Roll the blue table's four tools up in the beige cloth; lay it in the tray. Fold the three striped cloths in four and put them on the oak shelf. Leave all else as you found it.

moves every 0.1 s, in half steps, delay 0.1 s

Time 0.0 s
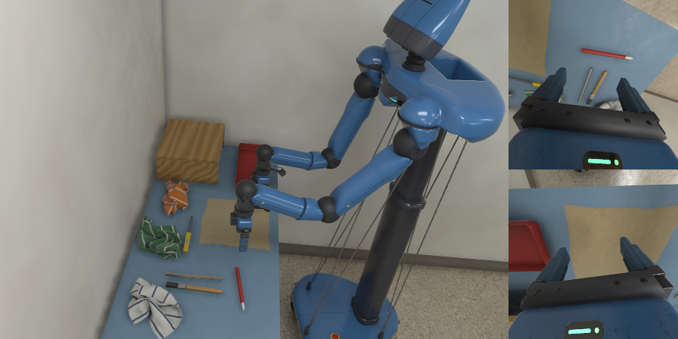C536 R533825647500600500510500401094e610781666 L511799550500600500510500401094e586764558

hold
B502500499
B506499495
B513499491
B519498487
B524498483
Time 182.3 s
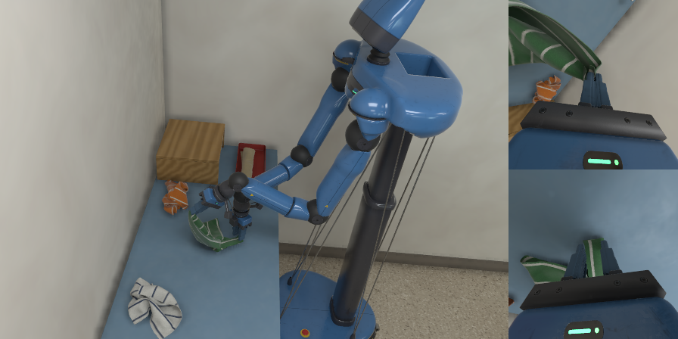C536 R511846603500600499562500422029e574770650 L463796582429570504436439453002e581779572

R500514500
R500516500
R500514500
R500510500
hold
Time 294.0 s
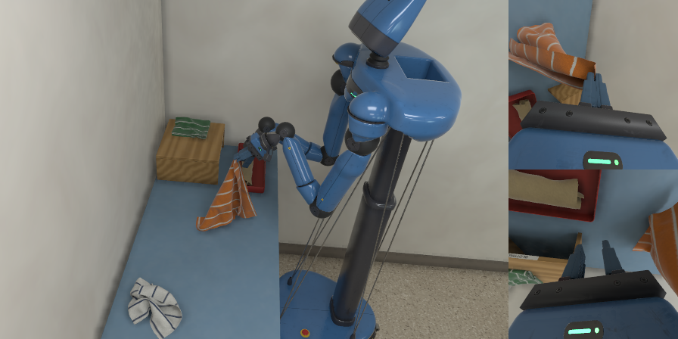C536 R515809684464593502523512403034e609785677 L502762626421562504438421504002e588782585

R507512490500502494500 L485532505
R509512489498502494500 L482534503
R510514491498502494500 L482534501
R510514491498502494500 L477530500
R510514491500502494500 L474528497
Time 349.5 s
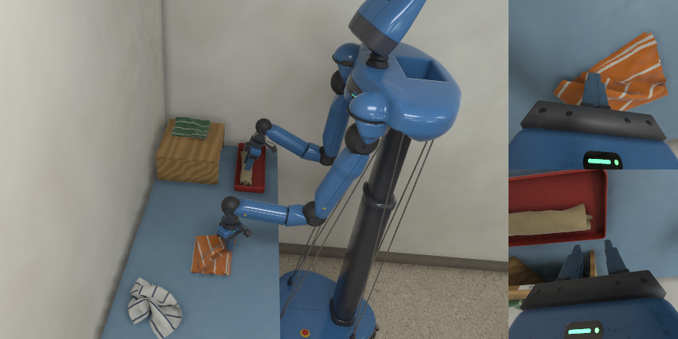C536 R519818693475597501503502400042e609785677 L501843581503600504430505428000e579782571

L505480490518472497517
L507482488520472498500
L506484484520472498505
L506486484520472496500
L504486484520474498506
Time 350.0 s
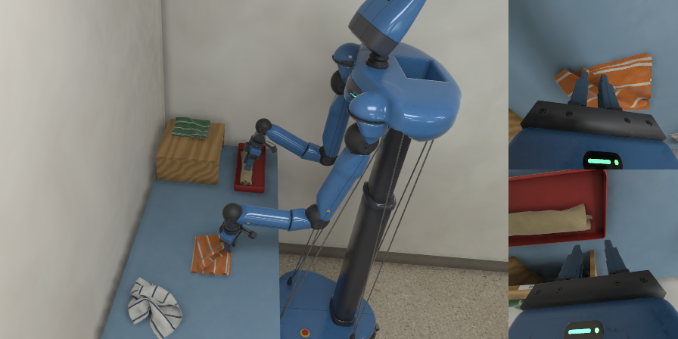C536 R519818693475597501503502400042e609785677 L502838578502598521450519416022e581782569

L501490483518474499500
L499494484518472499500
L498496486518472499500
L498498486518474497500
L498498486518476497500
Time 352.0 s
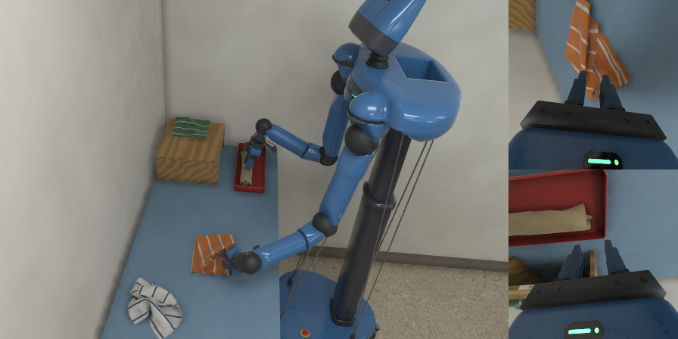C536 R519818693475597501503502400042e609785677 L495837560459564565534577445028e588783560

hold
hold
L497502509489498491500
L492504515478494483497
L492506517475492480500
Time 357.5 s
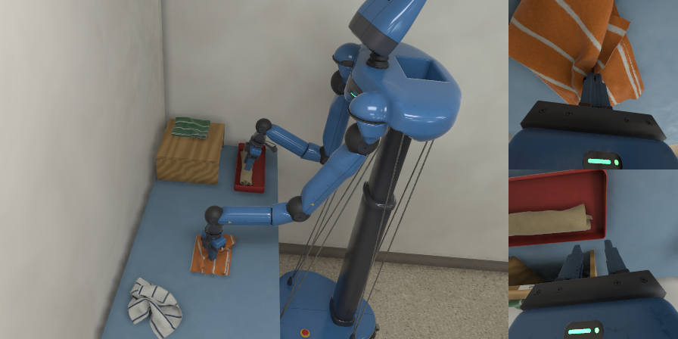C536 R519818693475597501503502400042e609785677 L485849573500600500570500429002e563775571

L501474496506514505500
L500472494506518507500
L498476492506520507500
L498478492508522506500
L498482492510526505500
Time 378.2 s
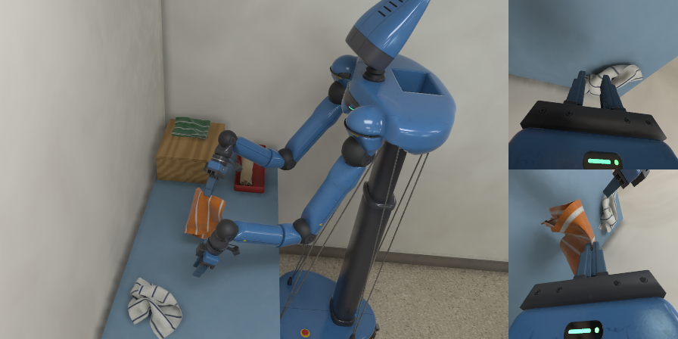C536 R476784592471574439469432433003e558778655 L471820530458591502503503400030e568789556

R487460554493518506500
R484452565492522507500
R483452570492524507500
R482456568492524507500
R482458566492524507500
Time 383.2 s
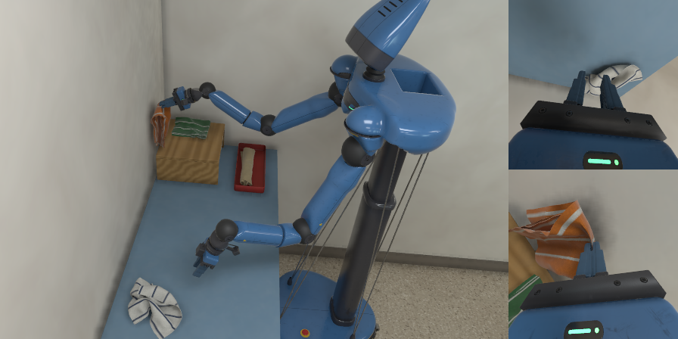C536 R415759722409541505459409502003e541762697 L471820530458591502503503400030e568789556

hold
hold
hold
hold
hold
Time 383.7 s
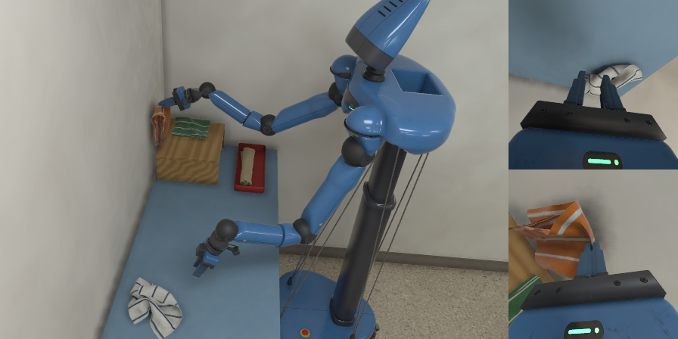C536 R415758722409541505459409502003e541762697 L471820530458591502503503400030e568789556

hold
hold
R502508501
R505518503
R509520502
R513514500
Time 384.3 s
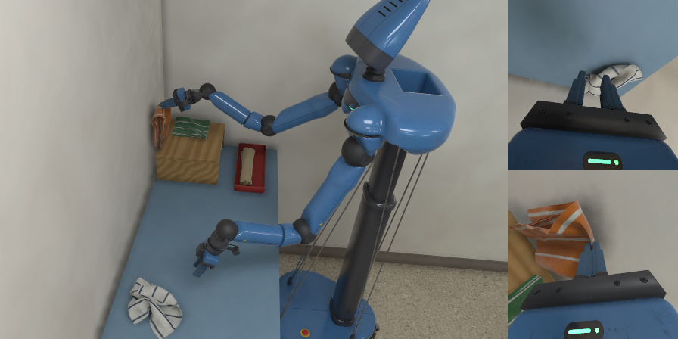C536 R416761722409541505459409502003e541763697 L471820530458591502503503400030e568789556

R517512501
R521512500499500498500
R527508500
R532508501
R534508501499500498500
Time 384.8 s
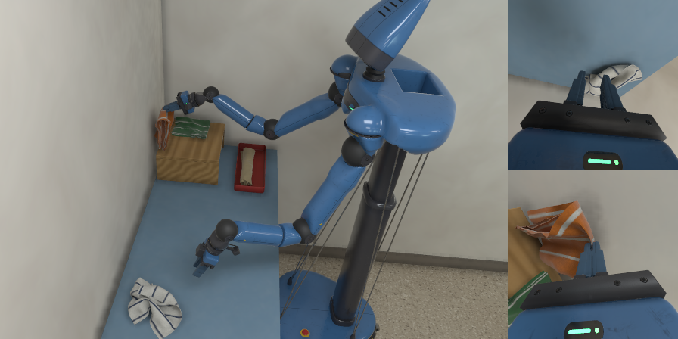C536 R422764723409542505458409502003e547769697 L471820530458591502503503400030e568789556

R535510498
R537512498499500498500
R537516498499500498500
R537520498499500498500
R537522498499500496500
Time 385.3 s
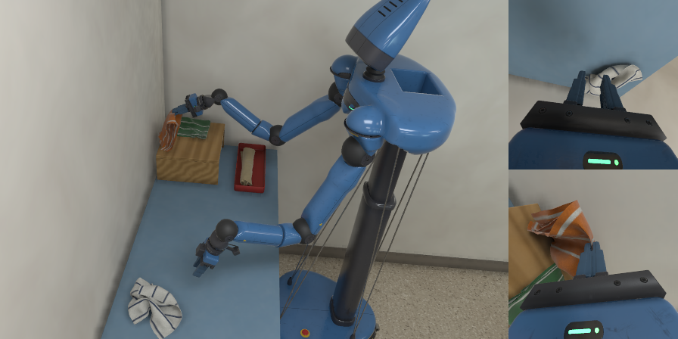C536 R432768722410543505457410502003e554776696 L471820530458591502503503400030e568789556

R537522499
R537524499501500498500
R539528497501500496500
R539528497499500496500
R539528497499500496500
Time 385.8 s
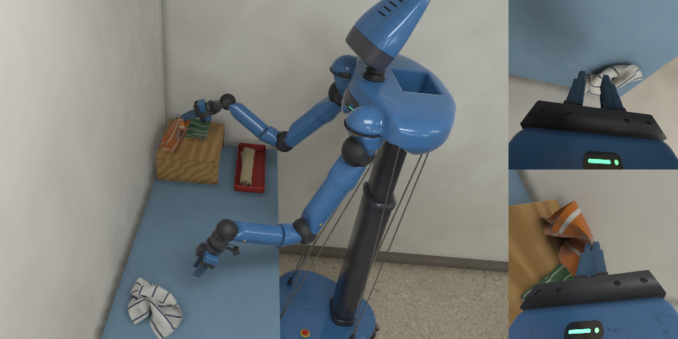C536 R441775722411546505454411502003e561781694 L471820530458591502503503400030e568789556

R537528499499500496500
R537530499500500494500
R535530498
R533530499499500496500
R533528499499500496500
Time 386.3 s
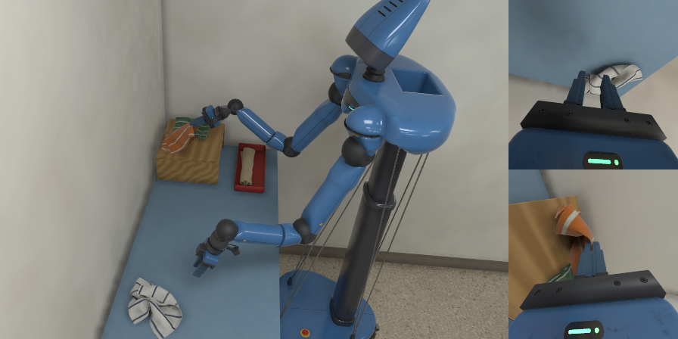C536 R451783721413550505450413502003e570787692 L471820530458591502503503400030e568789556

R533528499499500496500
R532528497499500496500
R532528497
R531528499501500496500
R529528500
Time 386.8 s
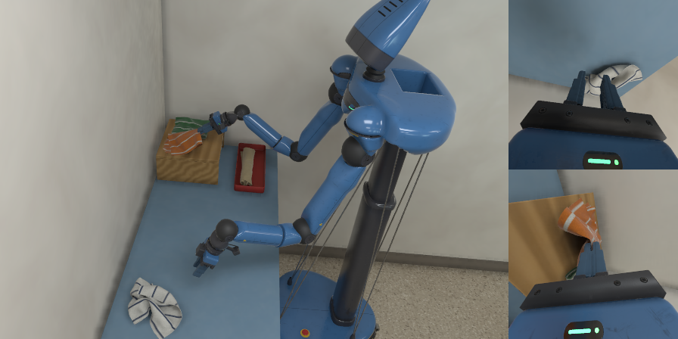C536 R460791720415553504448415503003e579791690 L471820530458591502503503400030e568789556

R527526498499500496500
R516516499499500498500
hold
R500502500
hold
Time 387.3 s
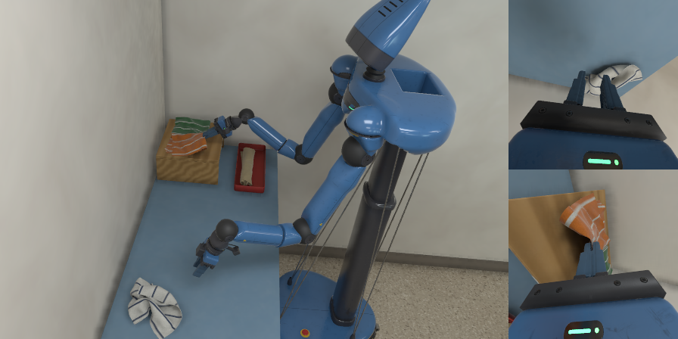C536 R466796720416555504446416503002e583793688 L471820530458591502503503400030e568789556

hold
hold
hold
R508514498499502498500
R514530498499504496500
R514534498501504496500
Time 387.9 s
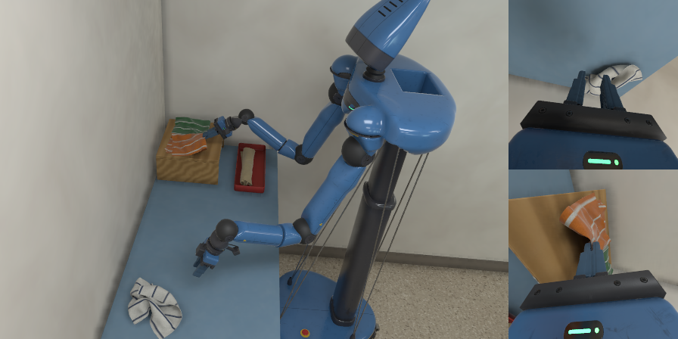C536 R466798720417555505445417503002e584793688 L471820530458591502503503400030e568789556

R510530499501504496500
R508526498499504496500
R506522498
R504522499499502498500
R504520501
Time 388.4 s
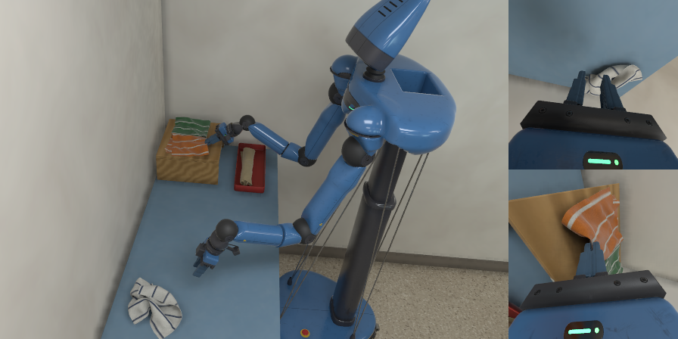C536 R469807720419558508442419505002e588794686 L471820530458591502503503400030e568789556

R502516501499502498500
R502512499
R502506499
hold
R500500500
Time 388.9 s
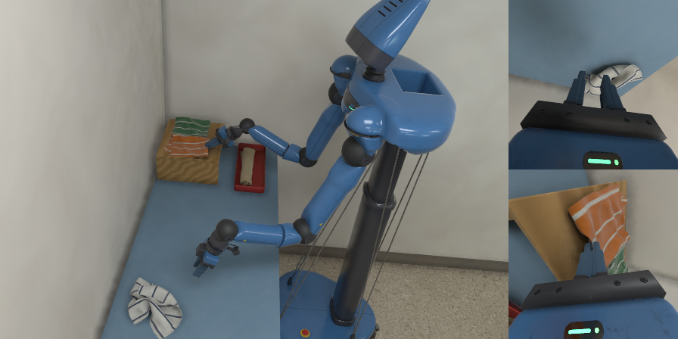C536 R469810720420559508441419506002e589795685 L471820530458591502503503400030e568789556

hold
R500500500500500500510
R496498501500500500507
R492494500500500500518
R492492500
R494492500500500500517
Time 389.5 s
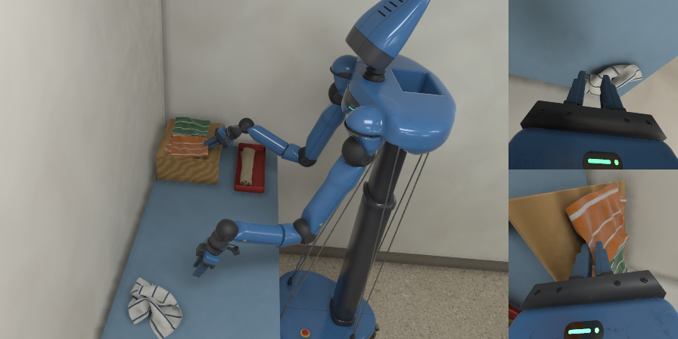C536 R468809720420559508441419506012e588794686 L471820530458591502503503400030e568789556

R496490501
R500488500
R508488500
R516488499
R527486498
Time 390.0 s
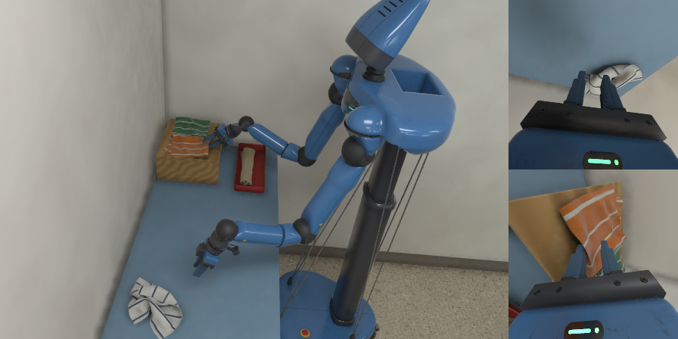C536 R469807720420559508441419506029e587794686 L471820530458591502503503400030e568789556

R535484498
R537484498
R535482498
R530480497500498494500
R526478496499498488500
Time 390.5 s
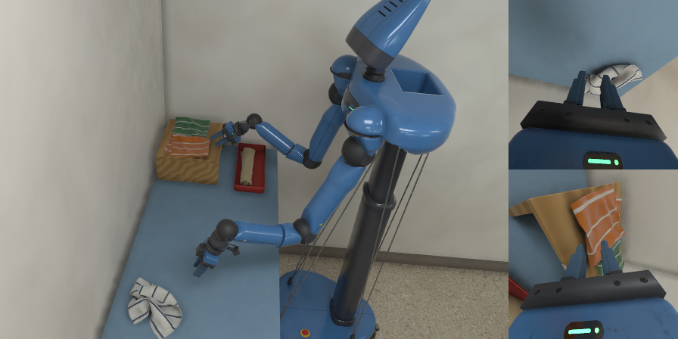C536 R479802719421560508440420506029e593796684 L471820530458591502503503400030e568789556

R525476493498498486500
R524474491500496485500
R522468489500496487500
R521466487499496488500
R523464485498496486500
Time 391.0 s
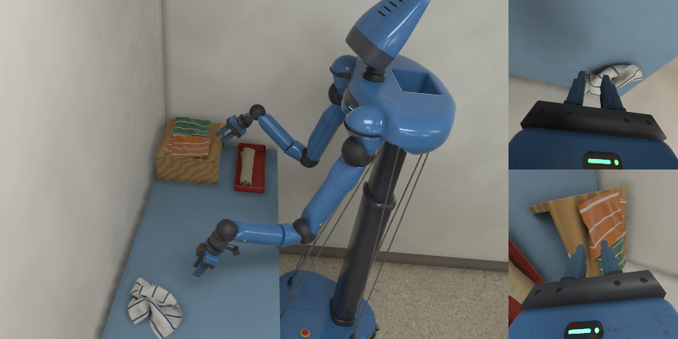C536 R485795717428569506431428504029e591795685 L471820530458591502503503400030e568789556

R519464486498498486500
R510478491
hold
hold
hold
R478502488498496499494
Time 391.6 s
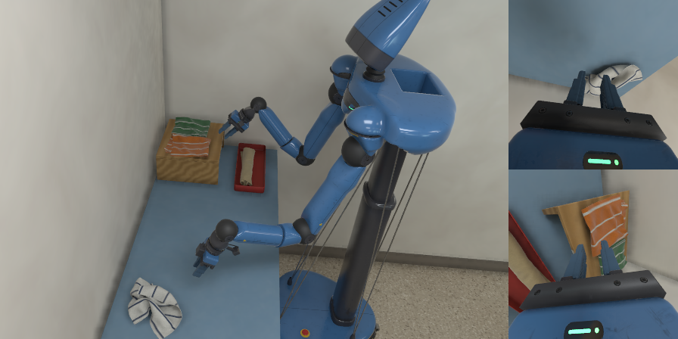C536 R488789714433574504426433504029e586794687 L471820530458591502503503400030e568789556

R455504476496494499500
R446506472494494500493
R444510473492494500493
R445510477492494502493
R448510478494494502493
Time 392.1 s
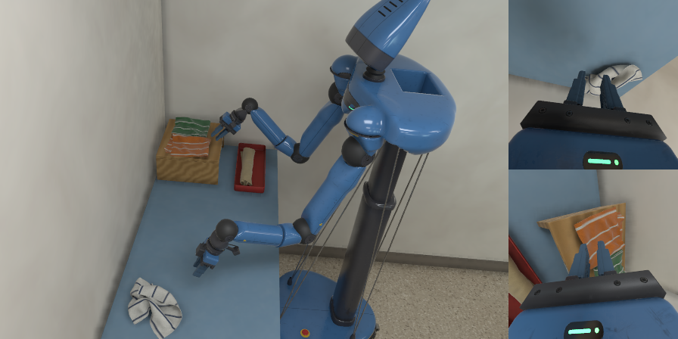C536 R475791708433575496425434504015e577790688 L471820530458591502503503400030e568789556

R448510480494494502494
R444512481494494500496
R445514483494494500497
R444514485494494502497
R440516488496496501500
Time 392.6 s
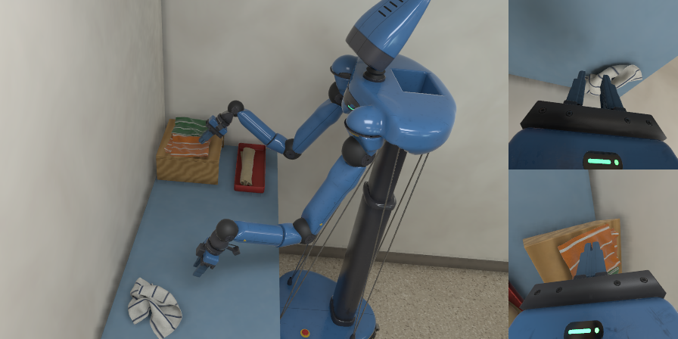C536 R461794703434574489425434504002e569787689 L471820530458591502503503400030e568789556

R436518490
R431522491
R427526492
R431526493
R438526495
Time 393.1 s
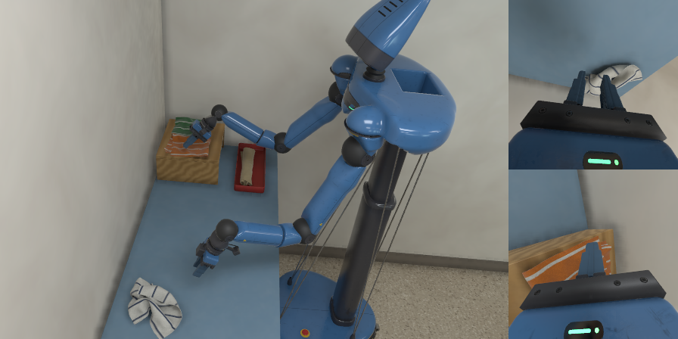C536 R443800700434574486425434504000e556779690 L471820530458591502503503400030e568789556

R451524498
R466522499
R479520500
R490516501
R496514501
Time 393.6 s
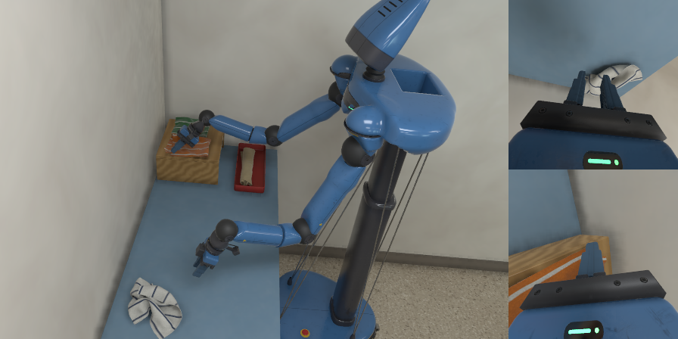C536 R430807699434574486425434504000e547771690 L471820530458591502503503400030e568789556

R498514501
hold
hold
hold
R501504502
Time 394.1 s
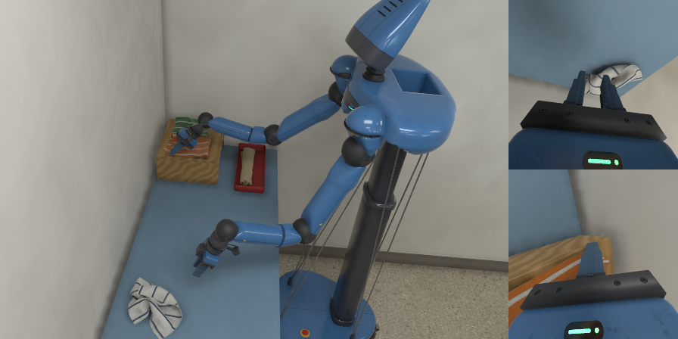C536 R429810700434573486426433504000e547771690 L471820530458591502503503400030e568789556

R501508502
R502510501
R502510501
R501510502
R501508502
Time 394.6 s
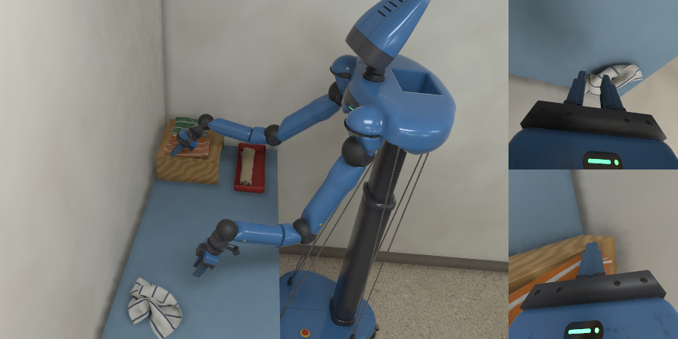C536 R429812700433573486426433504000e547771691 L471820530458591502503503400030e568789556

R502510501
hold
hold
R501506502
R497504503
R493504504
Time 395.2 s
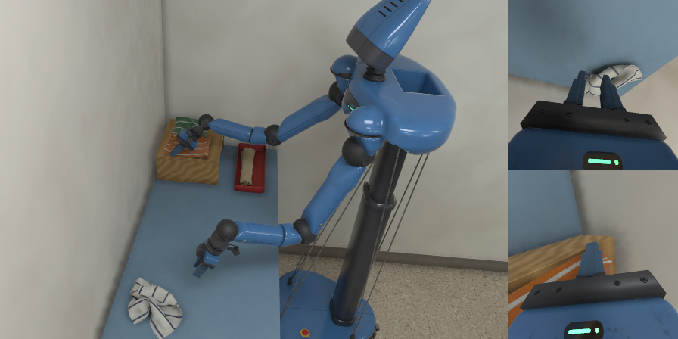C536 R429812700433573487426433504000e546770691 L471820530458591502503503400030e568789556

R492504507
R492504507
R491504505
R491504505
R491504505
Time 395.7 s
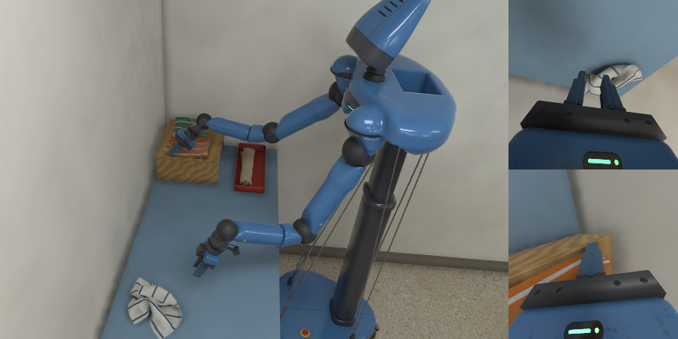C536 R427812701433573487426433503000e544768691 L471820530458591502503503400030e568789556

R492504507
R492504507
R489504505
R489502505
R492502507
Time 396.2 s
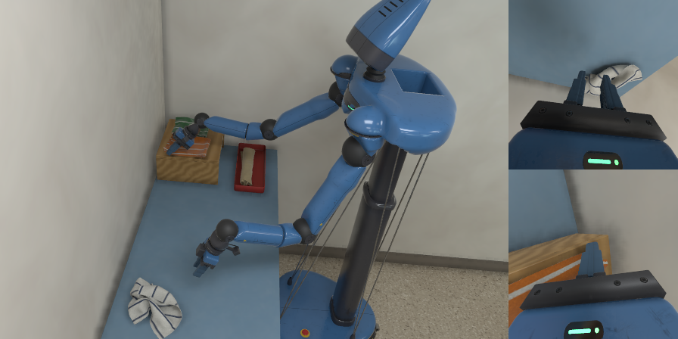C536 R424812703433573486426433503000e541764693 L471820530458591502503503400030e568789556

R492502507
hold
hold
hold
R500494500
R504484499
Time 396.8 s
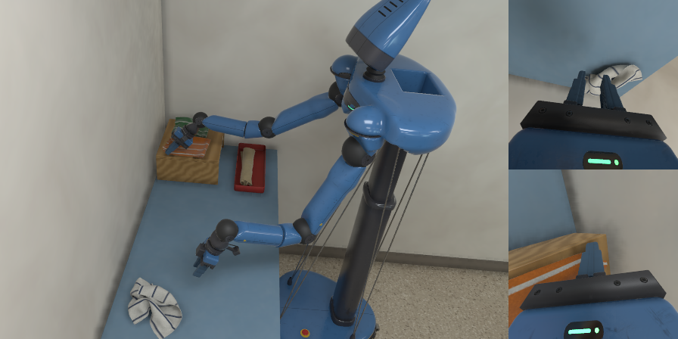C536 R423812703434573486426433504000e540763693 L471820530458591502503503400030e568789556

R506478498
R510476497500500500507
R518472497500496500500
R526470495502492499509
R535468492504490499500
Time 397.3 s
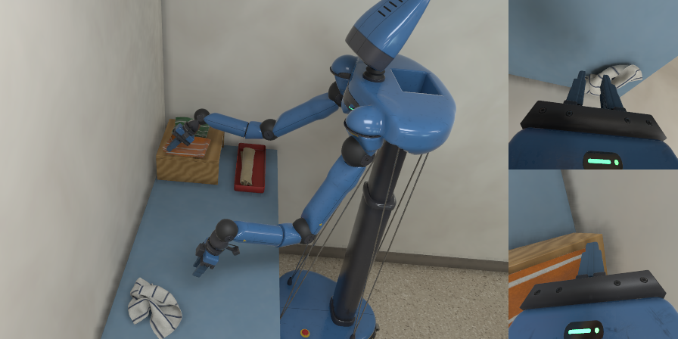C536 R426807703434574486425433503000e542766693 L471820530458591502503503400030e568789556

R545468491504488499512
R553466489504488499500
R559466487503490497504
R561468486503490497500
R560470484504488499504
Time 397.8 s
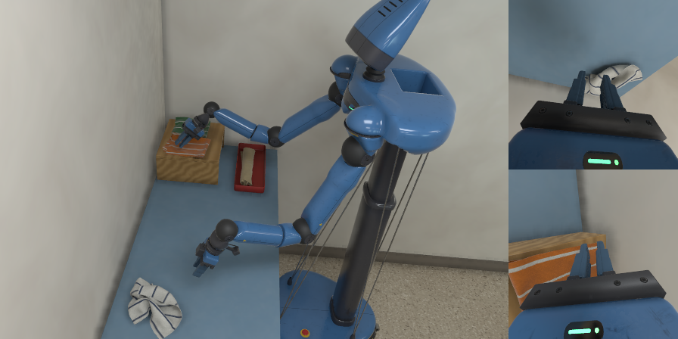C536 R439797700436575482425435493016e551774692 L471820530458591502503503400030e568789556

R558476485502488499500
R554482486503488497500
R550486487512486499500
R548490486521482500500 L500500500500502500500
R546492486523480500500 L500500500498508499500
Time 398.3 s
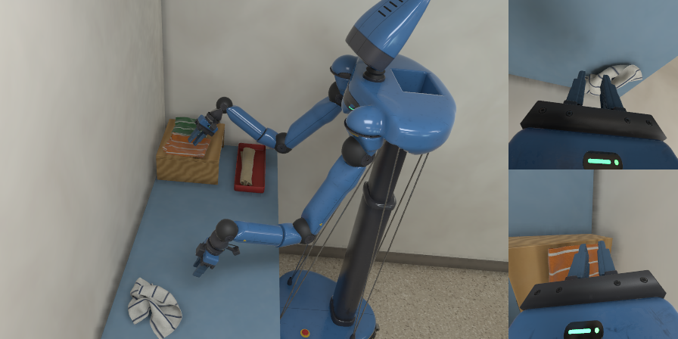C536 R456791696440577480426437477020e561782689 L471820530458591502502503400030e568789556

R544492485523480501504 L501498502496514495500
R544494485523480501500 L501496502496518493500
R544494485523480501505 L499496504493520492500
R543494483525482501500 L497494505494520493500
R543494483525482499500 L495492506496518493500
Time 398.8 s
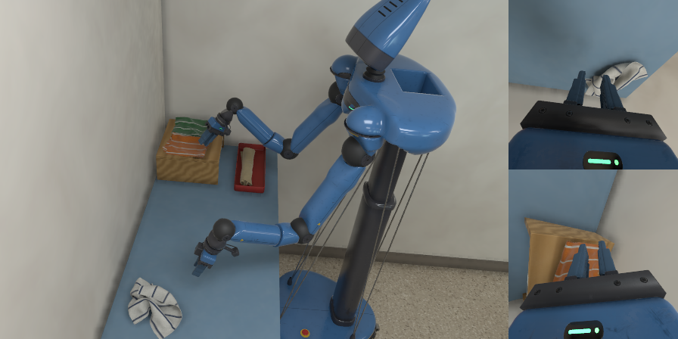C536 R467789693441580486433443453025e567786686 L471819530463593504489500401030e565787555

R543492483523480500500 L495492504496518493500
R541494484523480501500 L493490504494520493500
R539496484523480501500 L493488506494520493500
R539496484523482501504 L492488509496518493500
R540496486523482501500 L490486509496518493500
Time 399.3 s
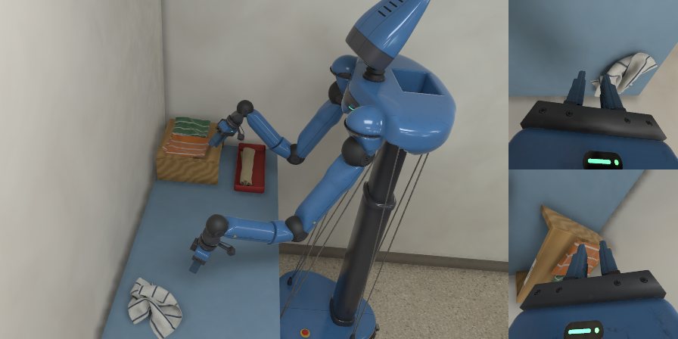C536 R478788688442582494445456429025e574790682 L469817532470595505471496404030e559784554

R538498487523480501505 L490486509493520492500
R536498487525480499500 L490484509494518493500
R535498490523482500500 L488482508496518493500
R533498490521480500500 L486482510496520493500
R533500490518478499500 L486480510494520493500
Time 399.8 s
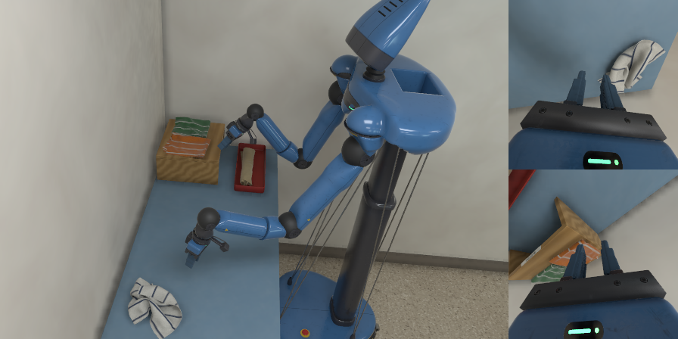C536 R490787684442581503462476411030e583794678 L466812535478597506452494413030e551779553

R533500490516476499500 L486480510494518493500
R533500490516476497500 L484480511496518493500
R531500491516476497500 L485478513496518493500
R529500492516476499500 L484478511494518493500
R531500491516476499500 L484478511494520493500
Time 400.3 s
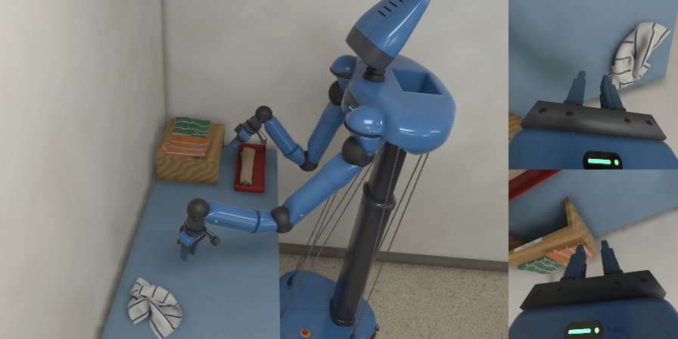C536 R498787682442581503481490402030e589795678 L462807537485599504438494422030e545774554

R531500491516478497500 L483478511494520493500
R529500492516478497500 L483478511494518493500
R527500492516476497500 L484478511496516493500
R526500495516476497500 L490486507499510496500
R526500495516478499500 L497494503499504498500
